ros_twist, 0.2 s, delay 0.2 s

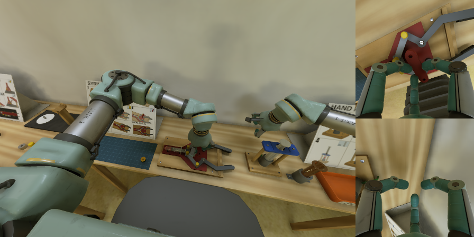R 572 -324 120, 44 -8 -89, 80 -42 43, 29, tips 0 -22 133, 19 11 132, -19 11 133. L 417 -28 84, 8 -3 -100, 11 -99 4, 22, tips 0 24 132, 11 -8 133, -16 -10 132. Base. Camera 107 12 584, 70 12 -71, 17 -98 0

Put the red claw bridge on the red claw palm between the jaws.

right_twist: {linear: {x: 0.000, y: 0.000, z: 0.000}, angular: {x: 0.00, y: 0.00, z: 0.00}}
right_gripper: {position: 0.029}
right_thumb: {thumb_x: 0.000, thumb_y: 0.000, thumb_z: 0.000}
right_index: {index_x: 0.000, index_y: 0.000, index_z: 0.000}
right_middle: {middle_x: 0.000, middle_y: 0.000, middle_z: 0.000}
left_twist: {linear: {x: 0.006, y: -0.034, z: -0.051}, angular: {x: 0.04, y: 0.08, z: -0.11}}
left_gripper: {position: 0.007}
left_thumb: {thumb_x: 0.000, thumb_y: 0.000, thumb_z: 0.000}
left_index: {index_x: 0.000, index_y: 0.000, index_z: 0.000}
left_middle: {middle_x: 0.000, middle_y: 0.000, middle_z: 0.000}
cmd_vel: {linear: {x: 0.000, y: 0.000}, angular: {z: 0.00}}
